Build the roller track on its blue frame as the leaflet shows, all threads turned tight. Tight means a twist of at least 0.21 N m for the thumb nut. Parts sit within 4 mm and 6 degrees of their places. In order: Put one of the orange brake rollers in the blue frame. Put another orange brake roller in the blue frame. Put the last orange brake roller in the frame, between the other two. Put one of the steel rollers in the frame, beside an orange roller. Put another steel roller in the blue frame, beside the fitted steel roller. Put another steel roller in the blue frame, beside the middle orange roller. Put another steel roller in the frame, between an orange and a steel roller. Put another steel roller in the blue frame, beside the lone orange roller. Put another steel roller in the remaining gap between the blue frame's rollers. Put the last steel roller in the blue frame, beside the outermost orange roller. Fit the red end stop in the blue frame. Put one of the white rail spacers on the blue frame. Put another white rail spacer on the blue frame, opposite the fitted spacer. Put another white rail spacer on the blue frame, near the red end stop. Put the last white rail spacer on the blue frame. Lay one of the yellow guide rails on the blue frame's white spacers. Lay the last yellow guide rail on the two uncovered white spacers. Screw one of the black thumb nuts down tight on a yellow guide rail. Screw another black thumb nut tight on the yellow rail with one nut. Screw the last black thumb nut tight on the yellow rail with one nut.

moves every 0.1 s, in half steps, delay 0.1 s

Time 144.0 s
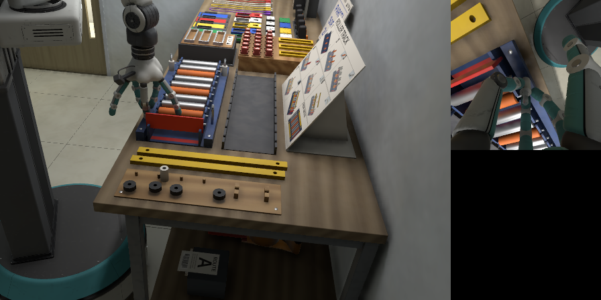C534 R453641506500600500488500599023t500481645i590471645m510515646r488516646l410471644e420483520

Rt500496501i515495490m503503501l486496491
R497490499i512496491r500501501l488496492
R497472499i509497493l491497492
R500452494i506498495l493498494
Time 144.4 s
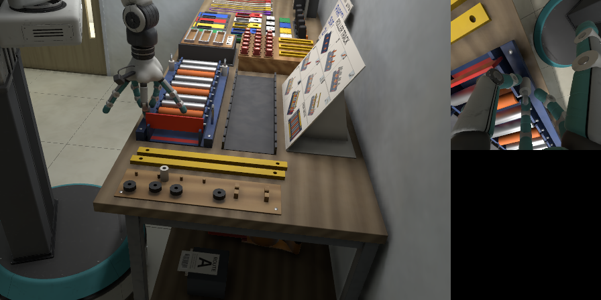C534 R453640506500600500488500599032t500476646i606466635m514519646r486519646l395466635e419483520

R504440486i503499497l497499497
R511446463
R523464432i501499499
R530482409500502500500l496499496
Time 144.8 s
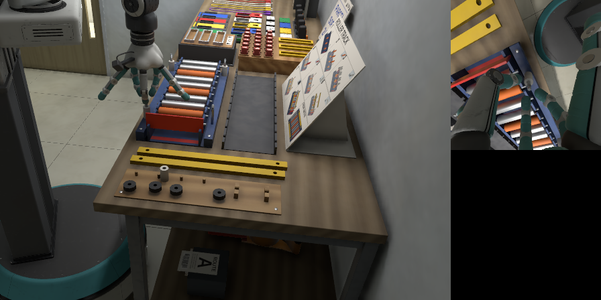C534 R454629502500600499488501599033t500475646i612464630m514519647r486520647l390464632e410478523

R534494401500504500500
R533498399
R532498400500502500500
R532498400500502500500
